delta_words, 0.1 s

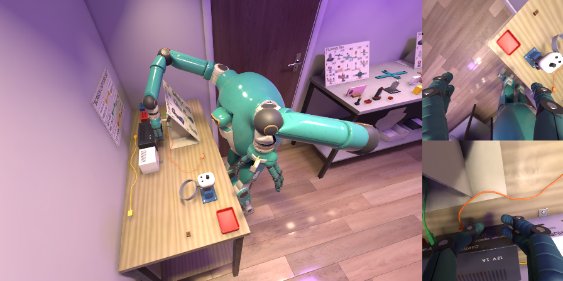R -353 751 843, 0 100 0, 10 0 -99, 28, tips 0 -23 145, 12 22 147, -12 22 147. L 125 542 380, 0 100 0, -83 0 56, 126, tips 0 75 145, 12 -74 147, -12 -74 147. Base. Camera 837, -5 69 72, 100 7 0

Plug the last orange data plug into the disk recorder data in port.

R right 14 up 1 near 41 cw 15 close 1t500500500i500500500m500499500 L right 0 B500500500
